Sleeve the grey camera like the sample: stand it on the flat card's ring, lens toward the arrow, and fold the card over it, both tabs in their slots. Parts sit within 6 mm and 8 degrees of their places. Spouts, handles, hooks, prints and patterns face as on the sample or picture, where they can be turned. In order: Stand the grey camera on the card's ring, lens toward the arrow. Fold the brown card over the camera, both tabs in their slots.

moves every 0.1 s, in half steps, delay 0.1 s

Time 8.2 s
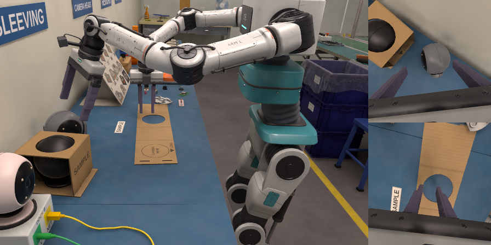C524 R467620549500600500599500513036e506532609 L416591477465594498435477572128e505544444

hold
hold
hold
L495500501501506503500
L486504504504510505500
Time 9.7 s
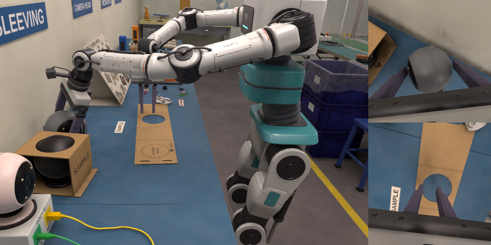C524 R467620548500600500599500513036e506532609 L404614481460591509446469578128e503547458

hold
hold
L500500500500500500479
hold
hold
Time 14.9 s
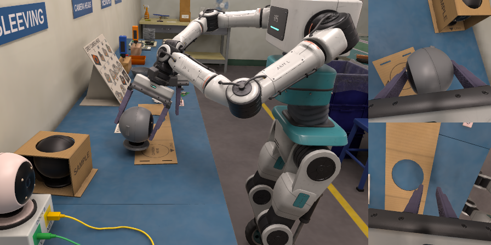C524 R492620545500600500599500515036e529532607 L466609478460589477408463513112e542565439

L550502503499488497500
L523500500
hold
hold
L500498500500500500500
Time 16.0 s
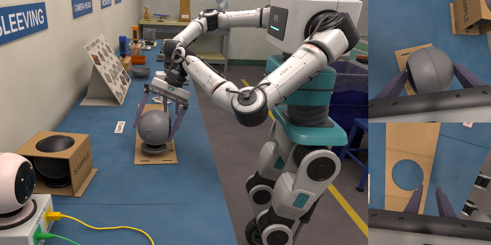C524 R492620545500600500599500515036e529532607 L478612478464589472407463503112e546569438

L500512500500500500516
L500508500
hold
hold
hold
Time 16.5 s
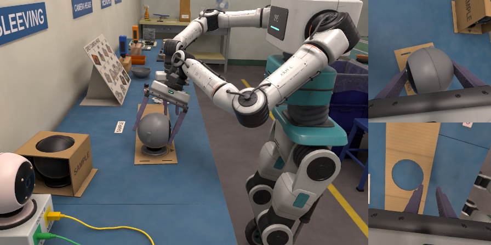C524 R492620545500600500599500515036e529532607 L478614478465589472407464503112e546570439

hold
hold
hold
hold
R490500513500504500500 L505484503
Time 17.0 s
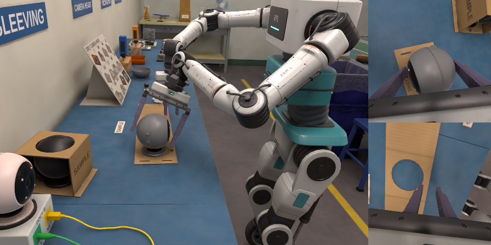C524 R492620545500600500599500515036e529532607 L478615478464589472407464503128e547570439

R481502523500506500500 L513466510
R481512523500506500500 L525438520
R487524518500504500500 L534418528500502500500e475466503
R494534510 L536414529500506500500e466444491
R498534503 L533426527501512503500e465426476
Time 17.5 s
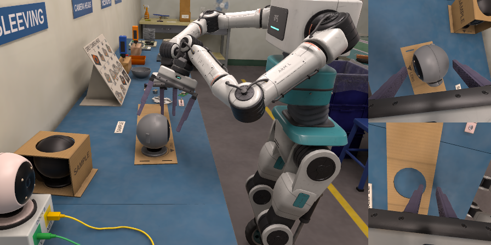C524 R488624550500600500599500511036e530533608 L484600483463589473407463504128e544566439

R500526500 L525458525500526507500e481434458
R500514500 L519490523501540510460e503452441
R500506500 L516512524502552513460e523478439
R501504498500500500478 L514518527502558515460
L513520529500560519460
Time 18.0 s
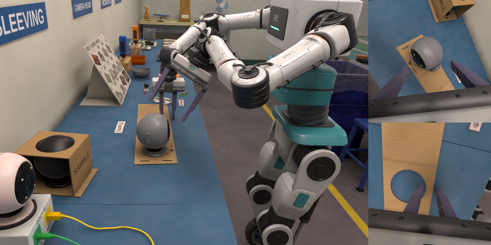C524 R488628550500600500599500511036e530536607 L490594490448585489418454534107e542553428

L514518530496558521460
L513514532495554523460
L513512532495548520460
R500504500 L511508523495534516465
L508506514498520511500
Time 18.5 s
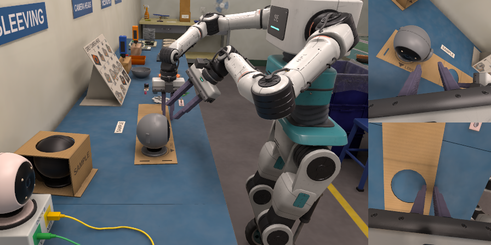C524 R488628550500600500599500511019e530536607 L494598498433573516455444569036e552554415

R500504500500500500494 L503502507500510504500
L499500502
L497500501500500500500
hold
hold
hold
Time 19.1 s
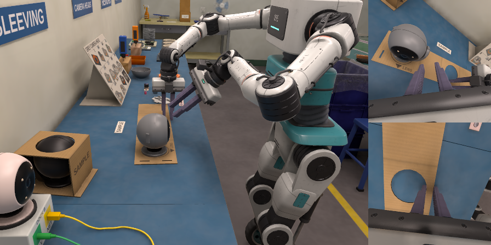C524 R488628550500600500599500511019e530536607 L494598500432571520461443572030e554554413

hold
hold
L498502499
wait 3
L496498500499494497540
L490494496500488493540
L480490490501476484540
L471486482500462477540
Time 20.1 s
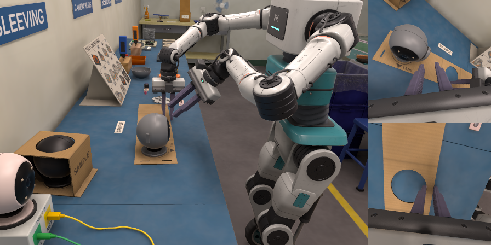C524 R488628550500600500599500511019e530536607 L493598499433572517457444571038e553554414

L469482478502454473540
L468480476504450470540
L470480472506450468539
L473482472508450468500
L477484469511452467500
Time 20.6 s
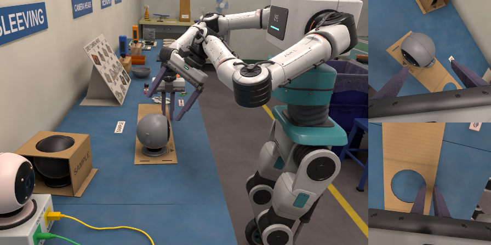C524 R488628550500600500599500511019e530536607 L485593493452588495420458542128e541551427

L478484467511454467500e476468523
L482486465512458465500e477452514
L484488464514462466500e483450504
L489500472512468472500e491470504
L492518479511476479500e497496505
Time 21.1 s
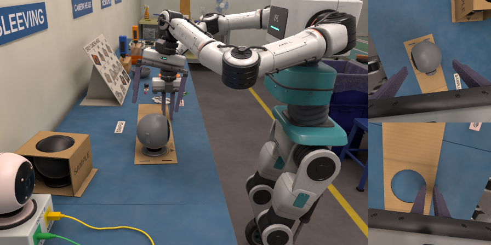C524 R488628550500600500599500511019e530536607 L480589484487599492401487501128e535541433

L495546485506488487500e503516502
L496568491501496494500
L497580493
L498582496
L499572497
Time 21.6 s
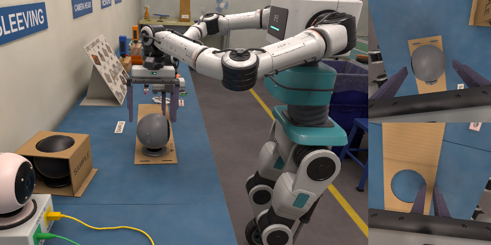C524 R488628550500600500599500511019e530536607 L479602480499600496401499489128e535545434

L499554497
L498534499
L498518499502500501475
hold
L500502500500500500500
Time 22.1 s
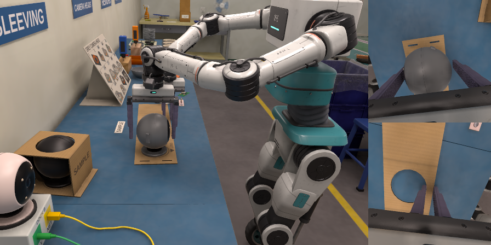C524 R488628550500600500599500511019e530536607 L478615480499600497401499489128e537551435

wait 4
L500500500500500500493
hold
hold
L500498500
L500494500
L504494500
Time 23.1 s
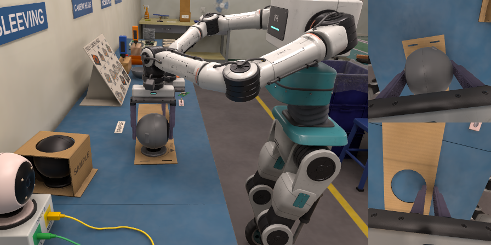C524 R488628550500600500599500511019e530536607 L479615480499600497401499489109e537551434

L506498501
L504504500
L502504501500500500520
L500502500
hold
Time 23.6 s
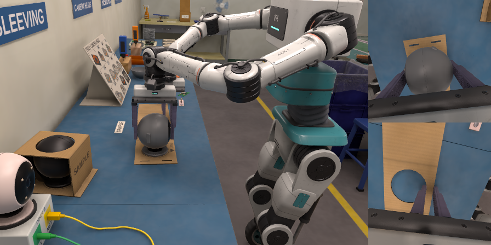C524 R488628550500600500599500511019e530536607 L480615480499600497401498489109e538551434

hold
hold
hold
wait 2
L500484500
L499462502
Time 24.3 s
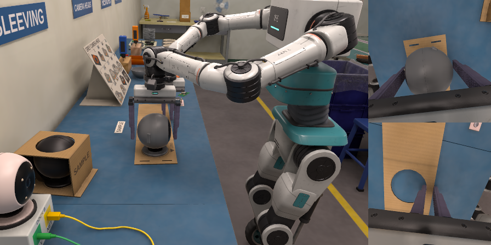C524 R488628550500600500599500511019e530536607 L480615480499600497401498489128e538551434

L501430503
L502406504
L501402506500502500500e488454497
L504418509501506503500e491450492
L510454514504518509500e504464474
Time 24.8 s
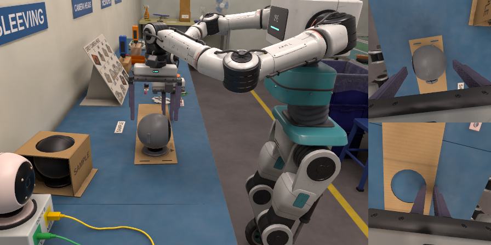C524 R488628550500600500599500511019e530536607 L480596481498600497401498490128e535543433

L516490519507532516500e515490465
L521514527510542522500
L524522534509548527460
L527524536508552529460
L528524538507554530460
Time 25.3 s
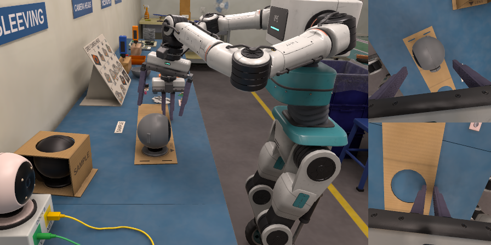C524 R488628550500600500599500511019e530536607 L485592487481598506404480520128e540541423

L527522540505554534460
L526520542502552534460
L525518544500550538460
R500502500 L523516542499550539466
R498500499 L523516542497548538500
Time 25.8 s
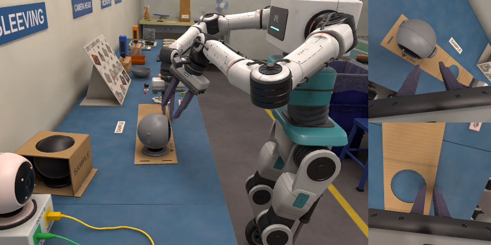C524 R488628550500600500599500511019e530536607 L492598498457587524436452560045e550548413

R499500497 L522514544495546539500
R500500493 L519510545492542540500
R501500487 L517508541491538541500
R503500480 L516508538492534540500
R503500480 L514506534492530535500
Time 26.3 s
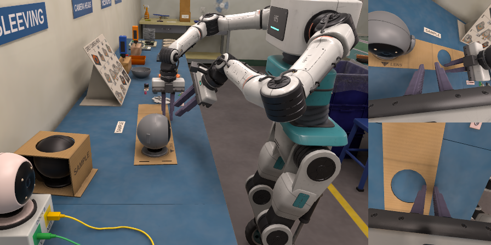C524 R488628549500600500599500511019e530536606 L498601510441570541487442581030e557554410

R501500487 L508504526493522526500
R501500491 L506502518495512516500
L502500508498504508500
hold
hold
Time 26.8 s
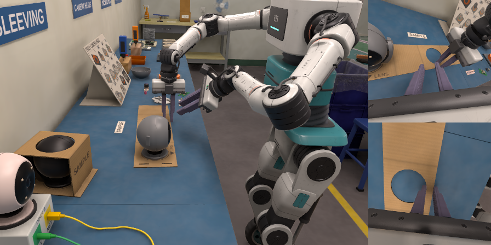C524 R488628545500600500599500511019e529537603 L500602516435559548514447584030e559558410

R500498500500500500500 L501502503498502503500
R500494500504500500500 L501502510495506509500
R500488500509502501500 L505504522491510518500
R500484500511502502500 L507506535485514528500
R498480499513500501500 L507506542480518537500
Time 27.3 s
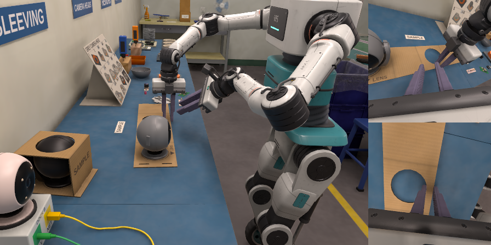C524 R489627545500600504599500511019e529536602 L501603519433556549521452585030e559560412

R498480499513500501500 L507504549476518542500
R501480498513500501500 L506502551474518545500
R501480498513500501500 L505500553472516546500
R499480497515500502500 L502498550472514546500
R499480497515500502500 L501498552471512548500
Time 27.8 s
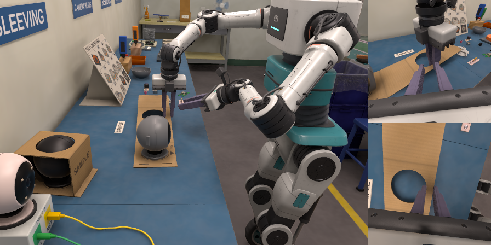C524 R489621545498599517599500511019e527532595 L502604532422539549548486587030e556570424

R500480496513500501500 L498494553468510548500e480522563
R501480494513500501500 L497492555467506550500e479518569
R501482494513500501500 L494488552467502550500
R501482494513500501500 L492488551465498549500
R501482494513500501500 L487486551463496548500
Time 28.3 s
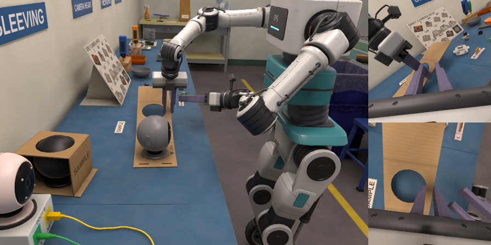C524 R489616544497595530599500511019e526529586 L502602546413515547549535580030e551576442

R500480493515500502500 L486484550463492548500
R500480493515500502500 L485482547464488546500
R500482493513500501500 L483480546465486545500
R501484494513500501500 L481480542469484539500
R501484494512500503500 L482482536472482534500
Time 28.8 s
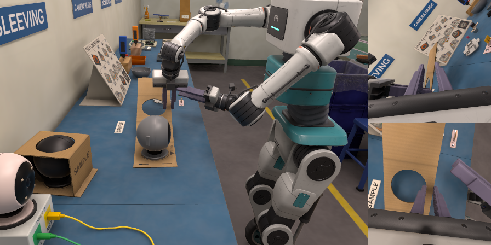C524 R489611542496590543599500510019e527527576 L498597560408488538516576563030e550580464

R501486494509500501500 L488488523479486522500
R500492496504500500500 L493492512488492512500
R499496497 L497496505495498504500
hold
L500500500500500500500
